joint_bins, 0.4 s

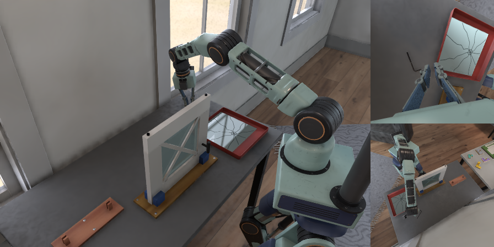R joints 23 67 -23 57 13 66 40, 517 -382 123, -21 -6 -98, -96 -16 21, 14. Torso joints 383. Base. Camera 190 760 934, 23 -76 -61, -95 -31 2

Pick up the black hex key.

156 153 185 96 94 111 144 26 128 128 128 128
